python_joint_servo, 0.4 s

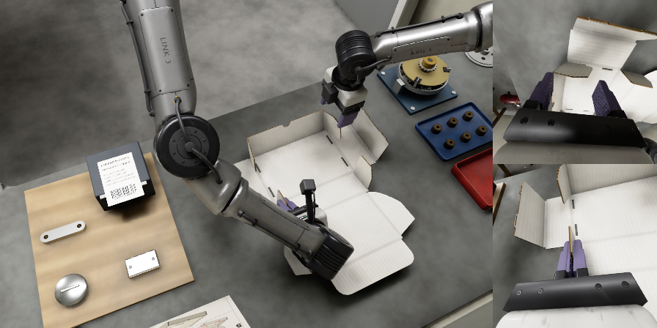R joints 52 14 -89 53 102 -107 41, 403 -118 42, -85 0 -52, 0 100 -1, 2. L joints 69 28 -122 130 47 -74 23, 252 96 104, 0 0 -100, 100 -1 0, 66. Torso joints 469. Base. Camera 715 -378 866, -46 24 -85, 43 90 2
right.servo_j([0.907, 0.245, -1.558, 0.917, 1.787, -1.860, 0.711])
right.gripper.move(0.002)
left.servo_j([1.204, 0.486, -2.124, 2.268, 0.827, -1.284, 0.410])
left.gripper.move(0.066)
torso.move(0.469)
base.move(0.000, 0.000, 0.000)

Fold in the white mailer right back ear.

right.servo_j([0.927, 0.416, -1.569, 1.337, 1.621, -1.616, 0.926])
right.gripper.move(0.000)
left.servo_j([1.206, 0.487, -2.123, 2.271, 0.829, -1.286, 0.410])
torso.move(0.468)
